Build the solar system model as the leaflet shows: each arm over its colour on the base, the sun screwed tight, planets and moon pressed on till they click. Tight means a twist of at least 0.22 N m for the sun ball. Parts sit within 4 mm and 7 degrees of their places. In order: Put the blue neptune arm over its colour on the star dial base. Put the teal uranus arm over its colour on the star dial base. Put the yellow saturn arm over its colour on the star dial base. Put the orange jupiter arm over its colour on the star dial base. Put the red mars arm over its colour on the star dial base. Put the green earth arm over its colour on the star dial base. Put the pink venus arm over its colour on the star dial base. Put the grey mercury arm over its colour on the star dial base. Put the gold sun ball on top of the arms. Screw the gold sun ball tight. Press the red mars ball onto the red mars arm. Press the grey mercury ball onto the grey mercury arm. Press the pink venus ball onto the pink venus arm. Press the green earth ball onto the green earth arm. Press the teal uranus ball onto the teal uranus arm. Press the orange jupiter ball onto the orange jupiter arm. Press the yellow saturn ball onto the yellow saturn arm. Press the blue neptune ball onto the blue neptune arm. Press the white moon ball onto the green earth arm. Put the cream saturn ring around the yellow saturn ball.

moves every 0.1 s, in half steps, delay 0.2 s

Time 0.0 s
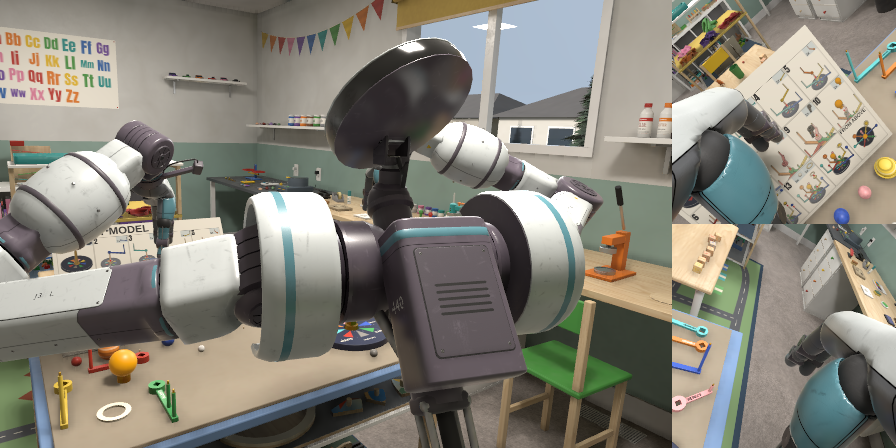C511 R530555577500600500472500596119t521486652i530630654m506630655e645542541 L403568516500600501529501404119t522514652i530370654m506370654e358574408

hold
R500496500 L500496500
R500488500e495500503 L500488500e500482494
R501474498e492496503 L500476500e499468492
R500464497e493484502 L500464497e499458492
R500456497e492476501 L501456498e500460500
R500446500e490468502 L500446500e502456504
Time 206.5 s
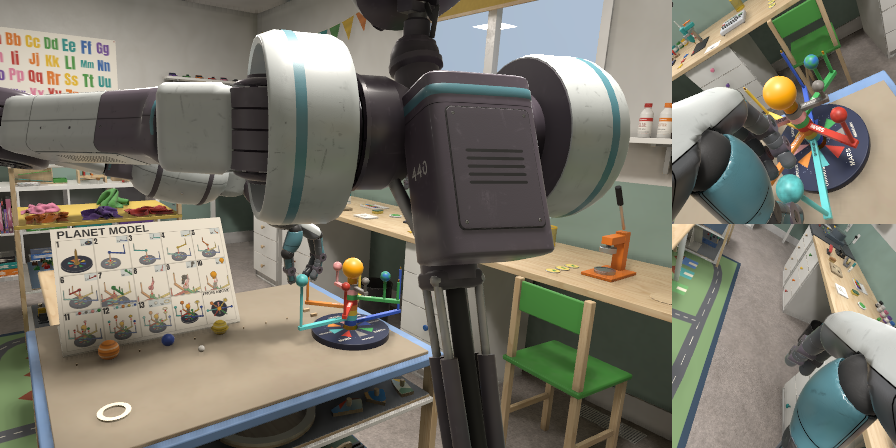C511 R569547644500600500471500596119t521486652i530630654m506630655e647517531 L481586526500600500431500428037t521471653i534413654m509415654e368505449

L498476499
L491456498t500501500i500499500m500498500
L458454491t500504500i500495500m500495500
L421468482t500507500i500492500m500492500e471476414
L390498475e465490386
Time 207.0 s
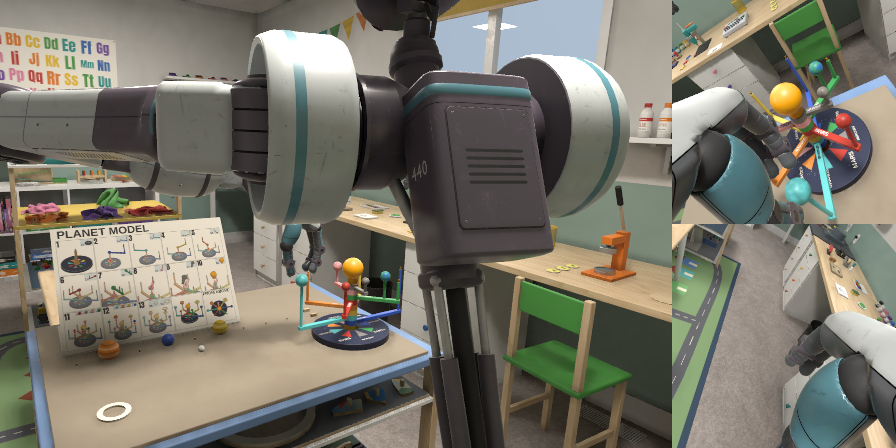C511 R570547645500600500471500596119t521486652i530630654m506630655e647517531 L476579525500600500431500428041t521473653i534411655m509411654e366502444

L377526471e472502384
L374546472e477512386
L376544476e484516392
L377544474e491512400
L376544473500500500500e496506410
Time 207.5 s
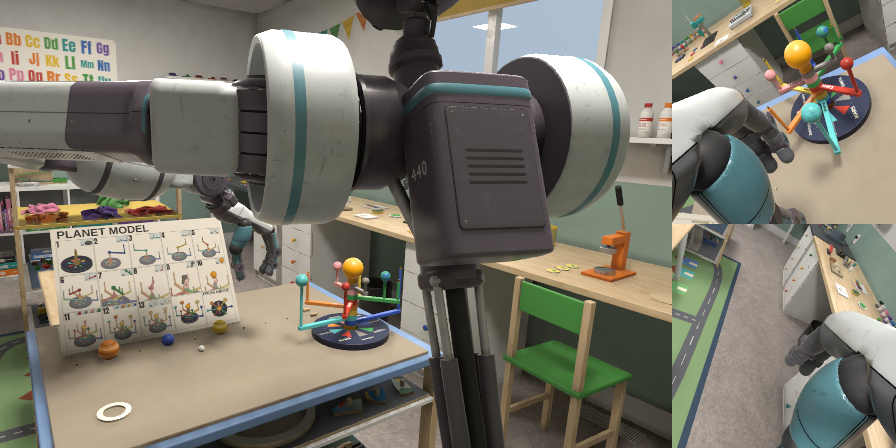C511 R569546644500600500471500596119t521486652i530630654m506630655e647517531 L447585518500600500431500428051t521478653i534406655m509406654e359503415

L376544473
L376542473
L376542473
L375544474
L375544474500500500500
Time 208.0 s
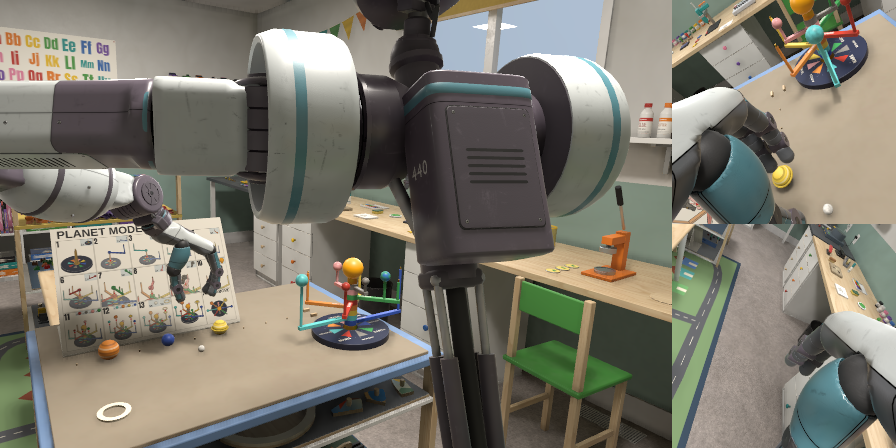C511 R569546644500600500471500596119t521486652i530630654m506630655e647517531 L414597511500600501431501428051t521478653i534406655m509406654e359505393

L377544474
L380542474
L386538476
L411530482
L439522488
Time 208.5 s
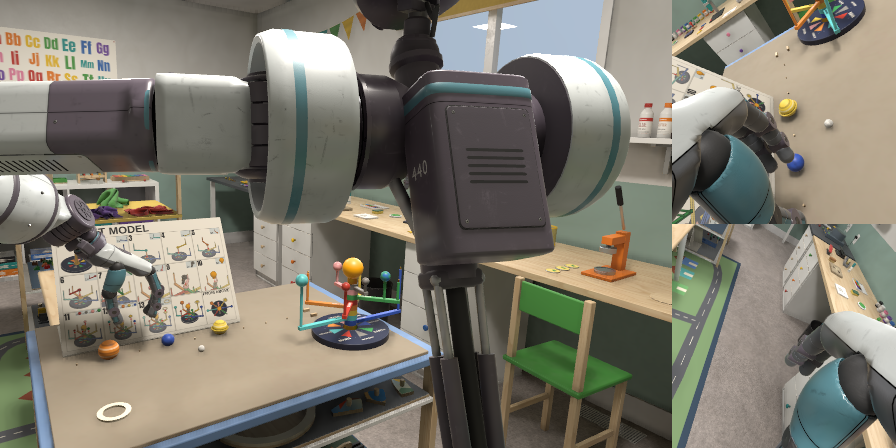C511 R569547644500600500471500596119t521486652i530630654m506630655e647517531 L382608503501600500431501428051t521478653i534406655m509406654e360506386

L471510494
hold
hold
hold
hold
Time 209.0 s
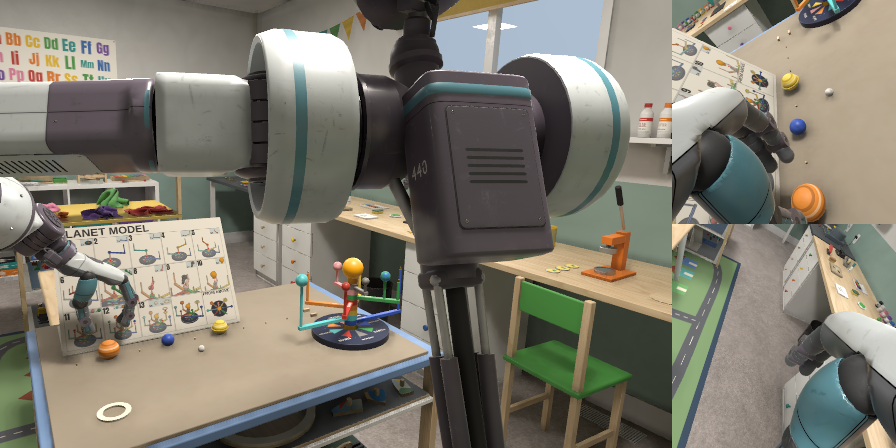C511 R569547644500600500471500596119t521486652i530630654m506630655e647517531 L374610502500600500431500428051t521478653i534406655m509406654e360507385

hold
L500522500
L502544501e496502523
L500552500
L500542503
L501538498
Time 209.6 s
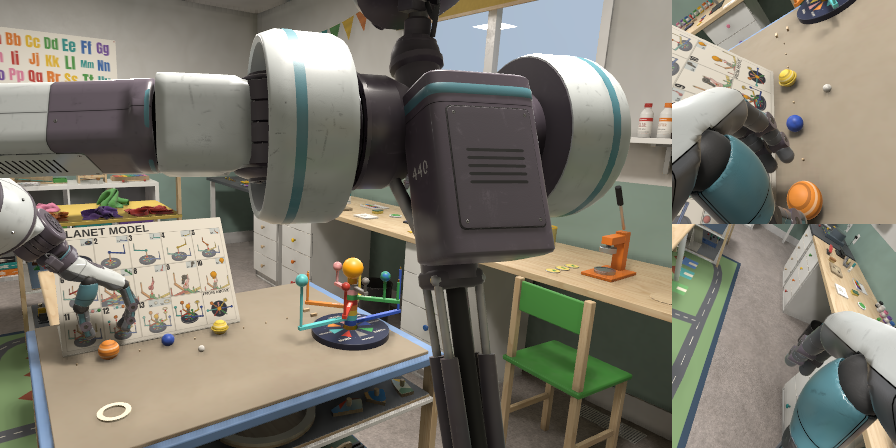C511 R569547644500600500471500596119t521486652i530630654m506630655e647517531 L374617502500600500431500428051t521478653i534406655m509406654e359507389

L500532500
L500518500
hold
L500500500
Lt500496500i500503500m500501500
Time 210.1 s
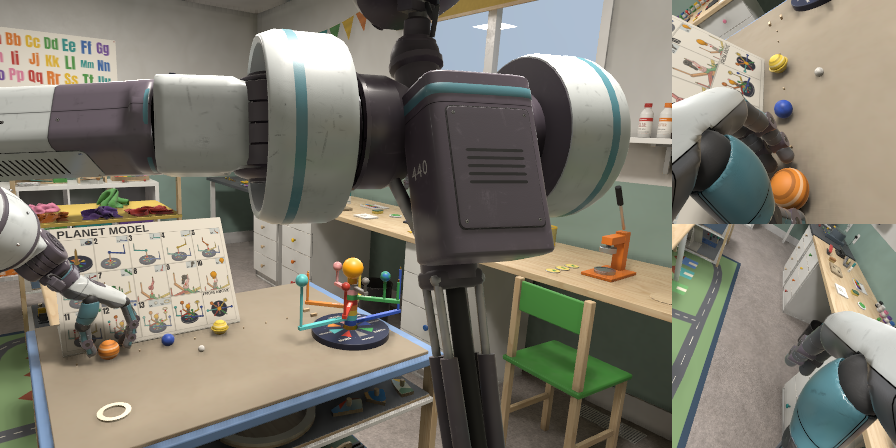C511 R569547644500600500471500596119t521486652i530630654m506630655e647517531 L374624502500600500431500428051t521478653i534406655m509406654e359509392

Lt500493500i500506500m500505500
Li500506500
Lt500495500i500506500m500505500
Lt500496500i500506500m500505500
Lt500501500i500506500m500505500
